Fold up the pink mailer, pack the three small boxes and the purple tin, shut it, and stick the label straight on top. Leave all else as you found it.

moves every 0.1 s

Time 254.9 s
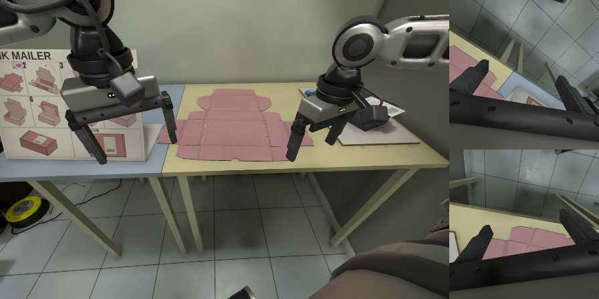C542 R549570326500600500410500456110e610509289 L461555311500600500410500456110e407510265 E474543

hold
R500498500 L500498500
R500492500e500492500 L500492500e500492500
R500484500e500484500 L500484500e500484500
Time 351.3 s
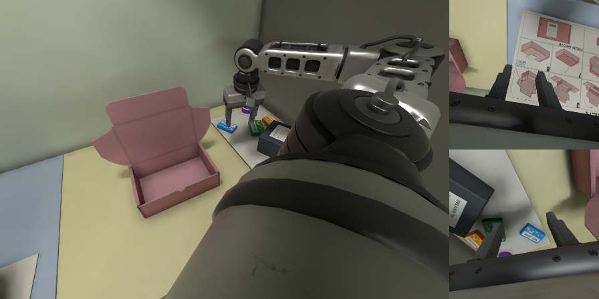C545 R515593375496600509403499475070e577532331 L399561241486594531409500458040e405505152 E440545

R544524559494512497500e488498511
R541523557494511498500e480497518
R533519547495509498500e478499517
R523514534497506498500e480499515
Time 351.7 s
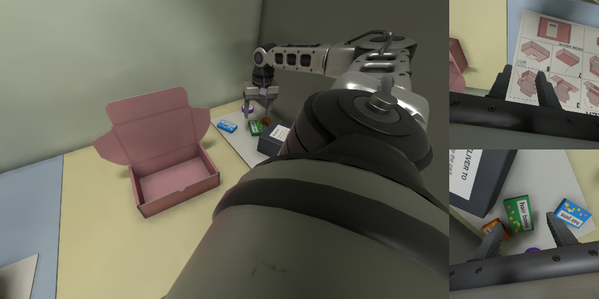C545 R531602396499600500401499489070e571532336 L399561241486594531409500458040e405505152 E440545

R511507519499503499500
hold
hold
hold
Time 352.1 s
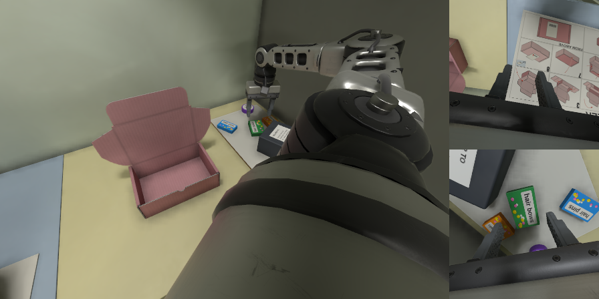C545 R533604400500600500400500491070e567531339 L399562241486594531409500458040e405505152 E440545

hold
hold
R500512501
R500524501
R500534501
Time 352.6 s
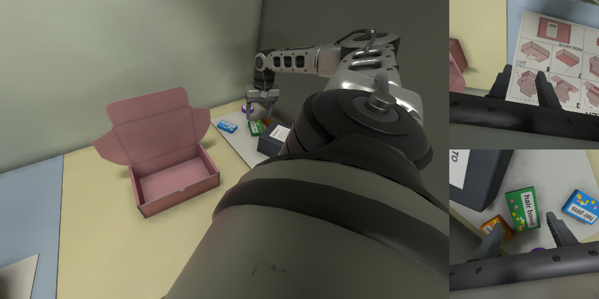C545 R533607400500600500400500491070e566531340 L399562241486594531409500458040e405505152 E440545

R499536500
R500528500
R500517500
R500507500
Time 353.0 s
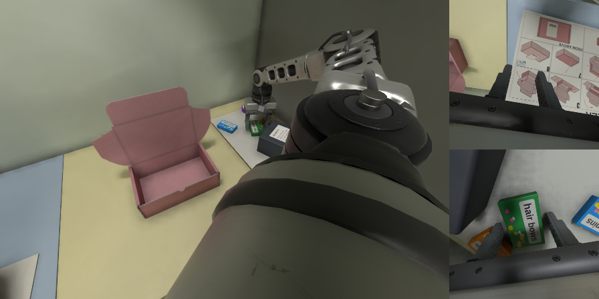C545 R533621400500600500400500491070e561531343 L399562241486594531409500458040e405505152 E440545

hold
R500500500500501500500
R500500500500501500481
hold
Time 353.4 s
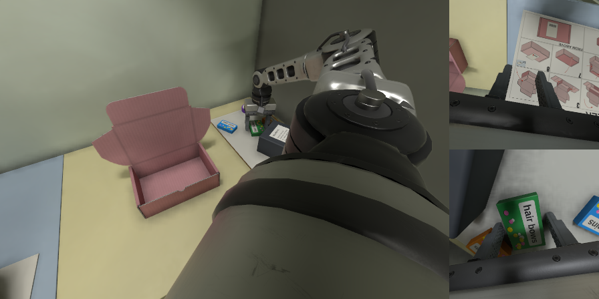C545 R533621400500600500400500492055e561531343 L399562241486594531409500458040e405505152 E440545

hold
hold
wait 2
R500486500
R498470498500498500500
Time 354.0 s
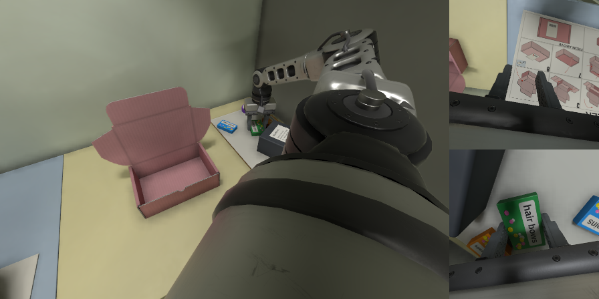C545 R533619400500600500400500492053e562531342 L399562241486594531409500458040e405505152 E440545

R491454491500492500500
R483446482500485500500
R475453466500477500500
R470468450500469500500e520504484
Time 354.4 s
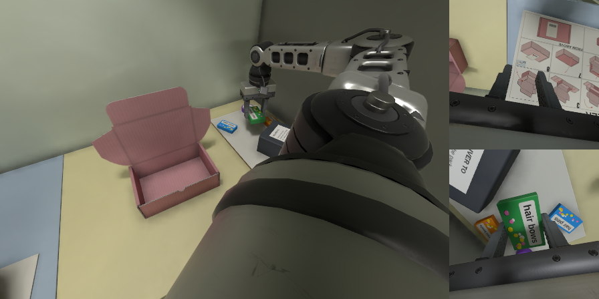C545 R528601394500600500403500476053e571531336 L399562241486594531409500458040e405505152 E440545

R469484437499465500500e518505485
R469495430499464500500e514505487
R470500426499464500500
R469501425499464500500
